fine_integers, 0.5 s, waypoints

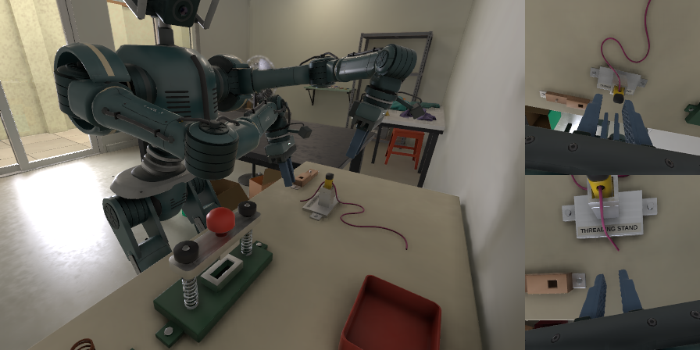R 356 122 51, 31 5 -95, 17 -99 0, 20. L 513 146 167, -24 0 -97, -1 -100 0, 30. Base. Camera 647 -491 356, -49 78 -40, 84 54 3
35601,12170,5100,-30634,-2642,-4915,1970,51304,14582,16694,-31179,114,3788,2969,0,0,0

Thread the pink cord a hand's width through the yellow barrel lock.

34634,12048,12769,-31235,-584,-2774,4970,51286,14579,16694,-31176,116,3788,2969,0,1,0
